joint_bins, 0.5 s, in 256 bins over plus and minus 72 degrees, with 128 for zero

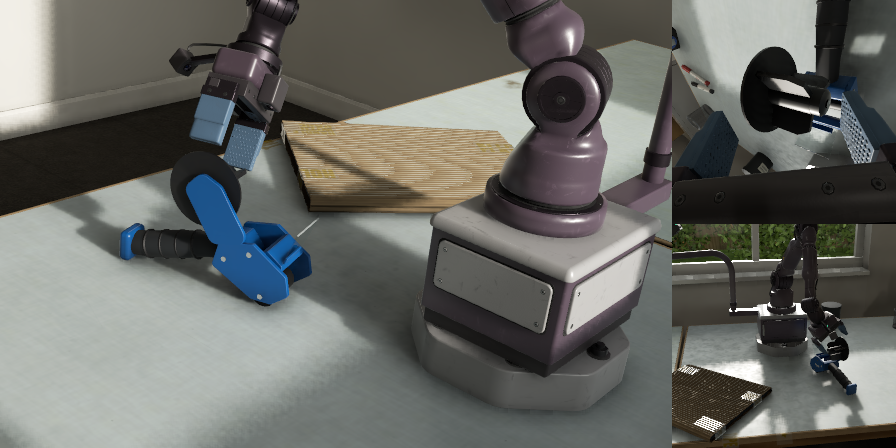R joints -21 35 -19 111 54 60 128, 351 135 910, -18 54 -82, 25 -78 -57, 94. Camera -472 967 1346, 56 -72 -41, -76 -65 10

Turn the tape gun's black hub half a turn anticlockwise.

151 145 138 119 141 156 107 254
